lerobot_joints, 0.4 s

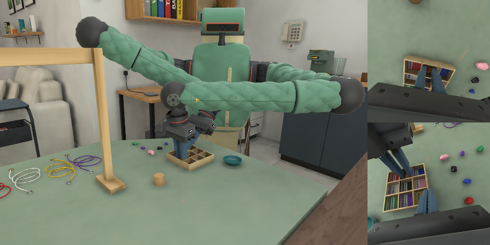R joints 112 25 -120 138 -114 101 151, 566 -104 24, 55 -45 -71, -64 -77 0, 2. L joints 91 17 -91 102 96 -95 -134, 663 -110 26, -11 9 -99, -63 -77 0, 14. Torso joints 451. Camera 1390 5 373, -94 -14 -30, -15 99 1
{"right_j1.pos": 112.3, "right_j2.pos": 24.6, "right_j3.pos": -120.3, "right_j4.pos": 137.9, "right_j5.pos": -114.0, "right_j6.pos": 101.0, "right_j7.pos": 151.5, "right_grip.pos": 2, "left_j1.pos": 90.5, "left_j2.pos": 17.1, "left_j3.pos": -90.8, "left_j4.pos": 102.4, "left_j5.pos": 95.6, "left_j6.pos": -94.9, "left_j7.pos": -133.8, "left_grip.pos": 13, "t1.pos": 450.7}

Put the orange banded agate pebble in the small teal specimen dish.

{"right_j1.pos": 112.3, "right_j2.pos": 24.6, "right_j3.pos": -120.3, "right_j4.pos": 137.8, "right_j5.pos": -114.1, "right_j6.pos": 100.8, "right_j7.pos": 151.3, "right_grip.pos": 0, "left_j1.pos": 89.2, "left_j2.pos": 19.5, "left_j3.pos": -90.7, "left_j4.pos": 106.8, "left_j5.pos": 88.7, "left_j6.pos": -89.3, "left_j7.pos": -132.0, "left_grip.pos": 14, "t1.pos": 450.2}
